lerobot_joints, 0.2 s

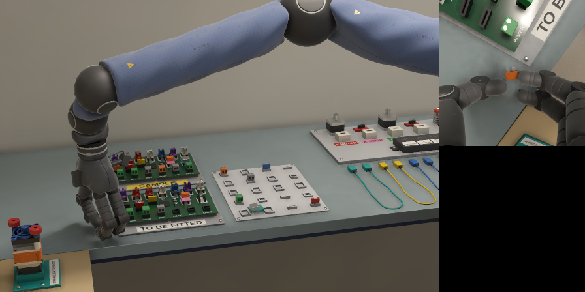R joints 107 -16 -130 48 -67 41 -4, 929 210 10, -1 -4 -100, -94 34 -1, 13, tips 0 -18 156, 15 18 158, -15 18 158. Torso joints 525. Base. Camera 5 1234 774, 48 -78 -39, -85 -52 -1
{"j1.pos": 107.2, "j2.pos": -16.0, "j3.pos": -130.4, "j4.pos": 48.2, "j5.pos": -67.4, "j6.pos": 40.9, "j7.pos": -3.9, "grip.pos": 9, "thumb_x.pos": 0.0, "thumb_y.pos": -17.7, "thumb_z.pos": 156.3, "index_x.pos": 15.2, "index_y.pos": 18.0, "index_z.pos": 158.3, "middle_x.pos": -15.2, "middle_y.pos": 18.2, "middle_z.pos": 158.3, "t1.pos": 524.9, "forward.pos": 0.0, "left.pos": 0.0, "turn_left.pos": 0.0}

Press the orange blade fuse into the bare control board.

{"j1.pos": 106.9, "j2.pos": -16.0, "j3.pos": -130.4, "j4.pos": 48.2, "j5.pos": -67.2, "j6.pos": 40.6, "j7.pos": -3.8, "grip.pos": 4, "thumb_x.pos": 0.0, "thumb_y.pos": -11.6, "thumb_z.pos": 153.3, "index_x.pos": 15.2, "index_y.pos": 12.0, "index_z.pos": 156.3, "middle_x.pos": -15.2, "middle_y.pos": 12.2, "middle_z.pos": 156.3, "t1.pos": 524.9, "forward.pos": 0.0, "left.pos": 0.0, "turn_left.pos": 0.0}
